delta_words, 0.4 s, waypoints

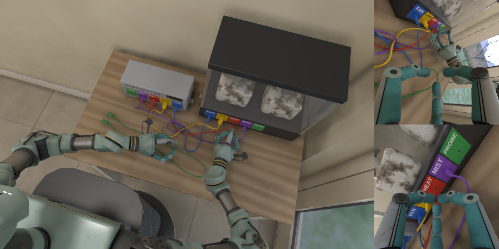R 226 1049 385, 36 19 92, -6 98 -18, 5, tips 0 -12 134, 9 5 133, -7 5 132. L -14 1000 304, 94 34 6, 34 -94 2, 28, tips 0 22 133, 19 -11 133, -19 -11 133. Base. Camera 1101, 3 93 37, 100 -4 0

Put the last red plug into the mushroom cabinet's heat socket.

R right 2 down 2 away 8 tipaway 0 close 5t500513491i485492488m513492490 L right 0 tipaway 0 close 1t500500500i501500500m500500500 B500500500
